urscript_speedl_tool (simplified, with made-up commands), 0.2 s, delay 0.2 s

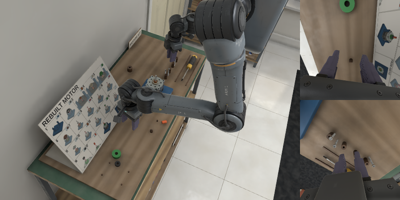R 172 984 1090, 0 100 0, -42 0 91, 22. L -25 981 669, 1 100 1, -76 0 65, 50. Base. Camera 1087, 5 78 63, 100 -6 0

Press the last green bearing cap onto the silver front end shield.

right: speedl(in_tool([0.000, 0.000, 0.000, 0.00, 0.00, 0.00]), a=5)
right: rq_move(194)
left: speedl(in_tool([0.187, -0.031, 0.070, 0.02, 0.03, -0.35]), a=5)
left: rq_move(120)
set_base([0.000, 0.000, 0.00])
